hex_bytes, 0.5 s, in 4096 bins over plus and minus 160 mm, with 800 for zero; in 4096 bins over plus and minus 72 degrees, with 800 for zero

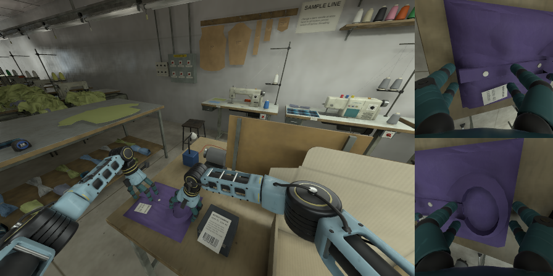R -98 542 372, -29 95 11, 89 31 -34, 87, tips 19 -50 131, 19 53 130, -19 53 130, -19 -50 131. L -289 542 444, 29 95 -11, 89 -31 -34, 87, tips 19 50 131, 19 -54 131, -19 -54 131, -19 50 131. Base. Camera 581, 0 48 88, 100 0 0

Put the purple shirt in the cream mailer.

7F672A84980080080049C8008008008007C98028007CA8028008008008098D984C80080080048A800800800800837808800837808800800800800800800
